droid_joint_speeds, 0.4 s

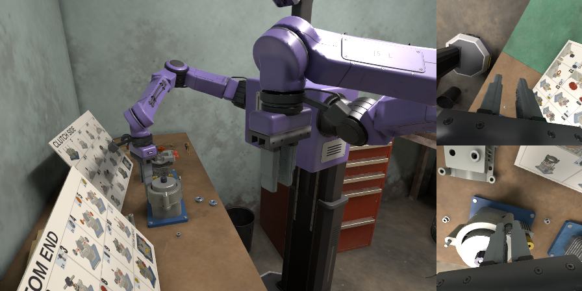R joints 115 39 57 99 -49 -84 -115, 515 -179 125, 0 0 -100, 18 -98 0, 12. L joints 153 68 49 112 -21 -125 -4, 420 330 317, 0 0 -100, 100 7 0, 26. Torso joints 785. Base. Camera 718 639 534, -48 -81 -34, -86 51 -1

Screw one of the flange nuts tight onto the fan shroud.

[0.26, -0.17, -0.36, -0.01, 0.19, 0.28, 1.75, 1.00, 0.00, 0.00, 0.00, -0.01, 0.00, 0.00, 0.00, 0.73, -0.001, 0.000, 0.000, 0.000]
